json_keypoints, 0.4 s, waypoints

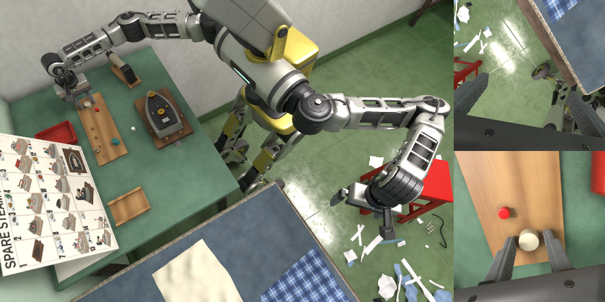R 544 -444 26, 0 0 -100, 100 -7 0, 39. L 90 479 147, 0 0 -100, 57 -82 0, 110. Base. Camera 463 395 863, -25 -35 -90, -79 61 -1
{"right": {"points": [543.8, -444.5, 145.6, 514.4, -442.2, 25.6, 573.2, -446.4, 25.6]}, "left": {"points": [89.8, 479.2, 266.7, 126.8, 425.7, 146.7, 52.3, 532.3, 146.7]}, "base": [0.0, 0.0, 0.000]}

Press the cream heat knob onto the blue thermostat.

{"right": {"points": [543.5, -443.8, 144.5, 533.7, -442.9, 24.5, 553.6, -444.3, 24.5]}, "left": {"points": [89.8, 479.3, 266.6, 126.9, 425.8, 146.7, 52.3, 532.3, 146.6]}}
